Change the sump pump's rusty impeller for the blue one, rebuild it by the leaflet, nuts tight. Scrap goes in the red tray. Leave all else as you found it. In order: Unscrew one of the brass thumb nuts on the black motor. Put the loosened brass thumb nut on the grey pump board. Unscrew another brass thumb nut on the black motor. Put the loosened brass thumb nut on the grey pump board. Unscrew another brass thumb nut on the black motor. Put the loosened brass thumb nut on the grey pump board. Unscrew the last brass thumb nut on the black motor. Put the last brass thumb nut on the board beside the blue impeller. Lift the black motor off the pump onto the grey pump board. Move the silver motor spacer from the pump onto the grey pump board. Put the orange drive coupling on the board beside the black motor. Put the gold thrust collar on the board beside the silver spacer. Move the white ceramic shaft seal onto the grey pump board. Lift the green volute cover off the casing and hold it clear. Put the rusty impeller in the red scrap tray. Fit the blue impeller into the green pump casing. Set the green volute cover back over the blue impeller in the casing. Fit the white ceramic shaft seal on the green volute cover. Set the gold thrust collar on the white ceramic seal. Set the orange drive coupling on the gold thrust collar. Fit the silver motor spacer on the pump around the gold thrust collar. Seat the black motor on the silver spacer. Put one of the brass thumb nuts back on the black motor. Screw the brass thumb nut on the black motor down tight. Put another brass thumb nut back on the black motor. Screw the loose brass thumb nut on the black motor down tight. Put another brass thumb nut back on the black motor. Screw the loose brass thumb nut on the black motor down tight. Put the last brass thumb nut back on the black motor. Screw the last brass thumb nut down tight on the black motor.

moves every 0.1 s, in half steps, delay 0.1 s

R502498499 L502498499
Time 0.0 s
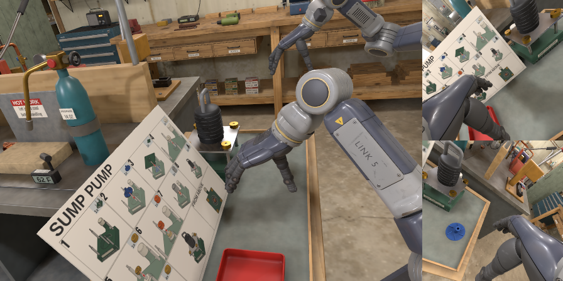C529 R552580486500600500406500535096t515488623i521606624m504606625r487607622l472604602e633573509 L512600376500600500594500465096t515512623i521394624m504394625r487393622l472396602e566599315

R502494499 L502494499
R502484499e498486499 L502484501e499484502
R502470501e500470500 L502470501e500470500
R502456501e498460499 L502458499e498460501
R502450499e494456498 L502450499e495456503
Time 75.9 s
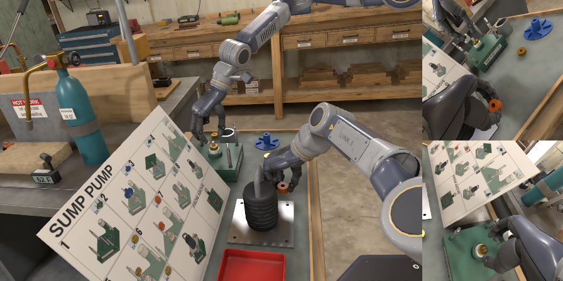C529 R485607446500600500411500455036t515521624i524573625m506573625r490540566l478539560e563527507 L527629408500600500583500445021t515471624i524436625m506435625r490457556l478458551e554573314

R502534501t500506499i500497499m500497499r500500499 L502512501t500490498i499505499
R502522499t500502501i500496501m500496501r500500501l501500500 L502508501t500495499i500503499m500502499
R502510499t500502501 L502504499t500499500i501500500m500500501
Rt500502501i500496501m500496501 Lt500501500i500498500m500499500
Rt500505500i500494500m500495500 Lt500502500i499497500m500497500
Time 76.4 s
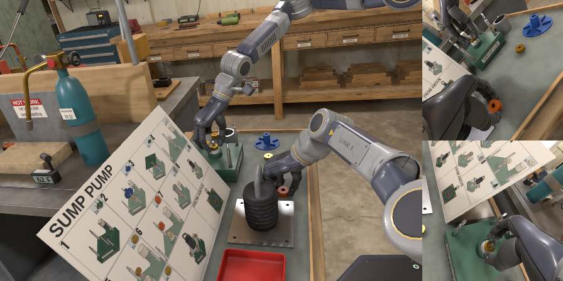C529 R485614446500600500411500455025t515527624i524568626m506568625r490540566l479539559e563532506 L528632408500600500583500445023t514473624i524436625m506434625r490457556l478458551e555574314

Rt500505500i500493500m500494500 Lt500504500i499496500m500496500
Rt500500499i500493500m500497500 Lt501507500i500492500m500493500r500501502l500501501
Rt500504499i500497499m500498499 Lm500494500r500503503l501503503
Rt501511497i499496498m500496498r500500498l500500499 Lr500501505l501502505
Rt501516496i499495498m500494497r500500497l500500497 Lr500501503
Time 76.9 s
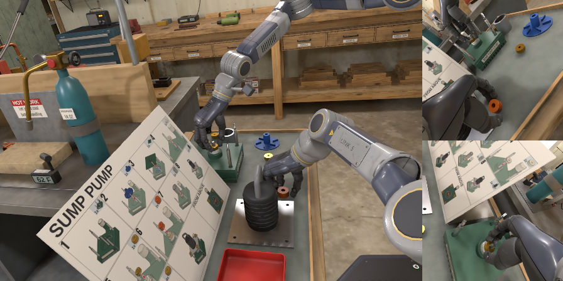C529 R485614446500600500411500455019t515528625i524561626m506564626r490540566l479539559e562532506 L528632408500600500583500445037t515479624i524427625m506427625r490459558l478460552e555574314

Rt501512497i499495498r500500497 Li500499500r500500502l500500502
Rr500500497l501501497 Lr500500502l500500502
R502494499r500500497 Lr500500502
R502490499r500500497l501501498e500494500 Lr500500502
R502488499t502511497m500493497r500500497l500500498e500492500 Lr500500502l501500502
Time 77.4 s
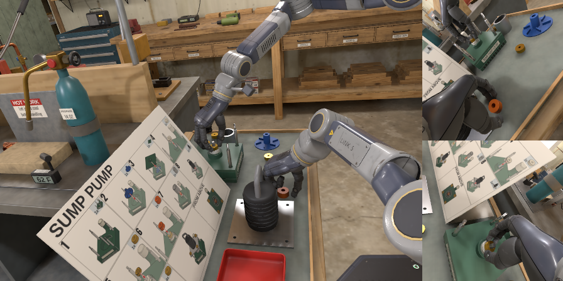C529 R485614446500600500411500455017t515531624i524562625m506564626r490540561l479540555e563531506 L527632408500600500583500445040t515481624i524425625m506426625r490459563l478461557e555574314

R502484499t502512497l500500498e498488499 L502486501t500501500i500499500m501498500r500500502
R502480501t502513496i499494498r500501497l500500498 L499462504r500500502l500500502e483488501
R502472499l500501498 L487444515500506500500m500499500l500500501e470472510
R502466499 L472440534500512500500t500501500r500501501e457464525
R507466510500504500500r499501499 L457448548500514500500e449464540
